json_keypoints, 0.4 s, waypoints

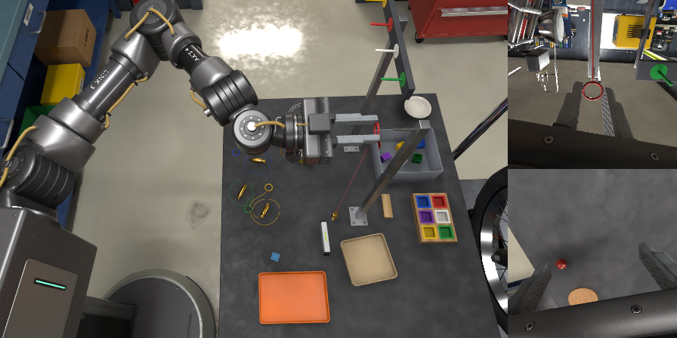R 585 -216 162, 0 0 -100, 0 100 0, 110. L 676 365 525, 100 8 1, -8 98 18, 25. Base. Camera 514 17 1099, -6 41 -91, 100 6 -4
{"right": {"points": [584.6, -216.4, 281.5, 584.5, -281.4, 161.5, 584.6, -151.4, 161.6]}, "left": {"points": [556.7, 355.6, 524.4, 674.6, 386.9, 529.0, 678.0, 342.7, 521.0]}, "base": [0.0, 0.0, 0.000]}

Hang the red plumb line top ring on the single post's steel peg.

{"right": {"points": [584.7, -216.7, 281.4, 584.6, -281.6, 161.4, 584.7, -151.6, 161.5]}, "left": {"points": [591.2, 359.3, 522.6, 710.0, 378.3, 525.1, 711.6, 358.7, 521.6]}}
